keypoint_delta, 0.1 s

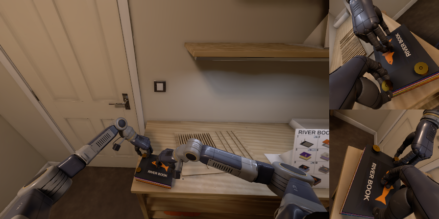R 5 599 325, 0 100 0, -89 0 46, 51, tips 15 14 124, 24 80 125, 6 80 125, -10 40 66, -22 39 59. L -118 598 400, 0 100 0, -99 0 11, 19, tips 15 -29 124, 24 -65 125, 5 -63 125, -10 -43 56, -22 -42 51. Base. Camera 665, 0 57 82, 100 0 0

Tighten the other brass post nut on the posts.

R502508499495500502503501498t500500501i500499500m500499500r500500500l500500500 L501500502494500500504500498t499503500i500496500m500496500r500500499l501501500 B500500500
